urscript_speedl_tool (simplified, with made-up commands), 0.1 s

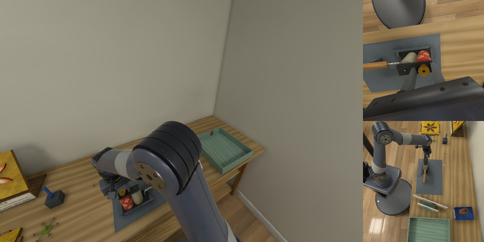R -267 573 285, 0 100 0, -78 0 -63, 38. Base. Camera 1529, 0 55 84, 100 0 0

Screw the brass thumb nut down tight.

speedl(in_tool([-0.003, -0.002, -0.002, 0.01, 0.00, -2.23]), a=5)
rq_move(166)
set_base([0.000, 0.000, 0.00])
